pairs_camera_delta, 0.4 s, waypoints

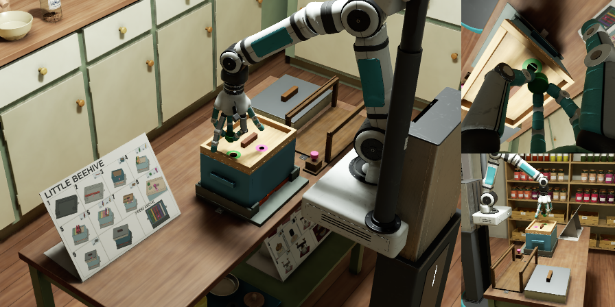R 0 -59 2201, -5 81 58, -65 -47 60, 25, tips 0 -21 146, 89 -29 145, 12 17 146, -12 16 146, -95 -31 143. Base. Camera 1488, 0 -81 -58

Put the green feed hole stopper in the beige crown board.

position x=+9 y=+25 z=+33 rotation rx=+0.1 ry=+2.0 rz=-2.1 grip=-14 thumb thumb_x=+0 thumb_y=+15 thumb_z=-8 index index_x=-1 index_y=+0 index_z=+0 middle middle_x=-7 middle_y=-13 middle_z=-7 ring ring_x=+8 ring_y=-10 ring_z=-6 little little_x=-5 little_y=-1 little_z=-3 | base forward=+0 left=+0 turn_left=+0.0
